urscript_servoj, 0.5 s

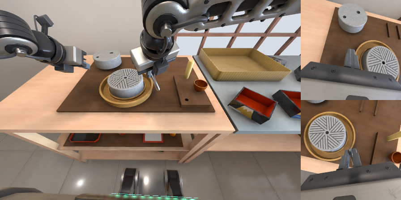R joints 118 18 -97 113 -96 78 68, 420 12 143, 51 9 -86, 45 -88 17, 12. L joints 128 72 -120 127 -115 61 61, 479 278 130, 70 -3 -71, -3 -100 2, 0. Torso joints 271. Base. Camera 118 3 342, 66 3 -75, 4 -100 0
servoj([2.0559, 0.3098, -1.6992, 1.9808, -1.6812, 1.3643, 1.1888]) # right
rq_move(228) # right
servoj([2.2348, 1.2552, -2.1025, 2.2219, -2.0020, 1.0728, 1.0727]) # left
rq_move(255) # left
set_torso([0.271])
set_base([0.000, 0.000, 0.0000])

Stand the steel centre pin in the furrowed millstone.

servoj([2.0944, 0.1498, -1.7538, 2.0023, -2.0270, 1.4072, 1.6068]) # right
rq_move(255) # right
set_base([0.000, 0.000, -0.0002])
